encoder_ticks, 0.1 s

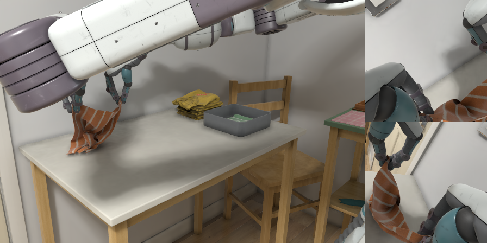R joints 89 31 -87 82 66 -48 17, 821 -18 147, -1 -1 -100, 78 63 -1, 0, tips 21 49 154, 32 64 155, 6 61 154. L joints 74 42 -65 94 43 -65 43, 805 180 159, -1 0 -100, -99 13 1, 0, tips 21 -51 151, 30 -67 154, 6 -66 152. Torso joints 526. Camera -117 753 439, 61 -73 -30, -77 -64 0
3061,2400,1064,2982,2803,1506,2239,0,21,49,154,32,64,155,6,61,154,2888,2529,1307,3118,2534,1304,2541,0,21,-51,151,30,-67,154,6,-66,152,526

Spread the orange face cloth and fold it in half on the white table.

3078,2413,1065,3022,2768,1462,2329,0,23,69,147,29,50,149,7,55,151,2903,2537,1310,3134,2561,1285,2531,0,23,-62,147,30,-58,151,6,-65,152,526
